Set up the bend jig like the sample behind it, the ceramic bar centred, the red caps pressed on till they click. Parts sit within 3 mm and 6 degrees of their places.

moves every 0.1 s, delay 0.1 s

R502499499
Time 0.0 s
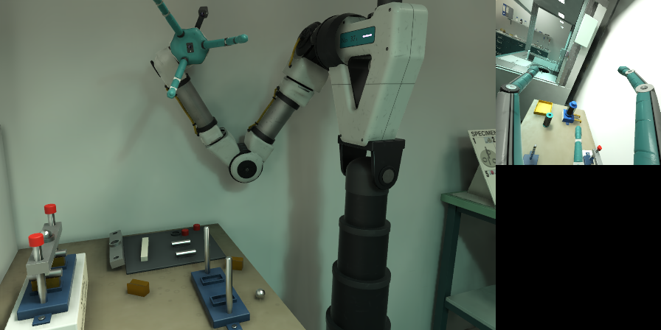C512 R475480422516507402402512485175t500404700i583548700m417548700e499554516

Rt500506500i495497500m505497500
R502499497t500512500i490494500m510494500
Rt500512500i490494500m510494500
Rt500511500i491495500m509495500
Rt500511500i490495500m510495500
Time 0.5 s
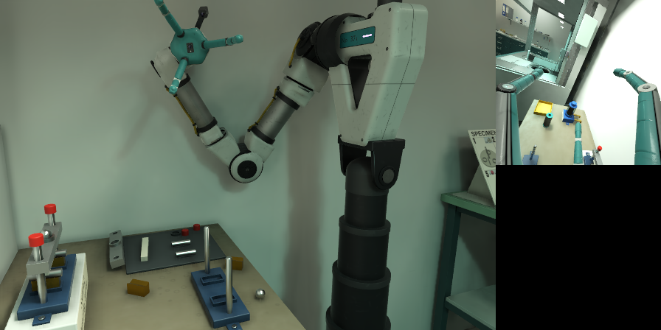C512 R475480421516507402402512485157t500415700i573542700m426542700e499554516

Rt500511500i491495500m509495500
Rt500511500i491495500m509495500
R502499499t500511500i491494500m509494500
Rt500511500i491494500m509494500
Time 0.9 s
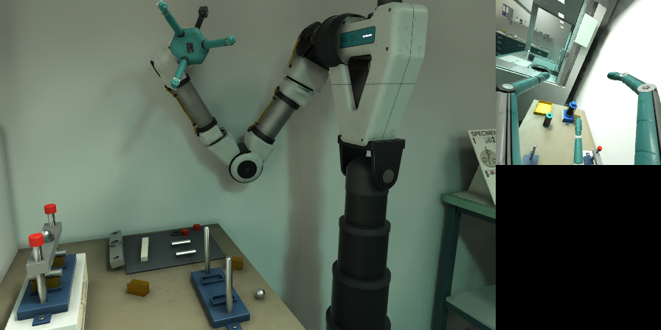C512 R475480421516507402402512485130t500429700i562536700m438536700e499554516

Rt500511500i490494500m510494500
R503498499t500511500i490495500m510495500
R504498498t500511500i490495500m510495500
Rt500512500i490494500m510494500
